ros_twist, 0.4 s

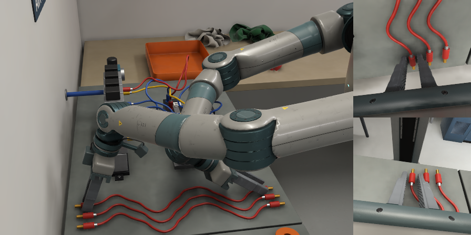R 393 110 857, -81 -11 -57, -13 99 0, 24. L 847 170 855, 34 4 -94, -13 99 0, 24. Base. Camera 628 1043 1583, -1 -88 -48, -100 1 0

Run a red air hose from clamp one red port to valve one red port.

right_twist: {linear: {x: 0.001, y: 0.000, z: -0.002}, angular: {x: 0.00, y: 0.00, z: 0.00}}
right_gripper: {position: 0.000}
left_twist: {linear: {x: -0.001, y: 0.000, z: -0.001}, angular: {x: 0.00, y: 0.00, z: 0.00}}
left_gripper: {position: 0.000}
cmd_vel: {linear: {x: 0.000, y: 0.000}, angular: {z: 0.000}}
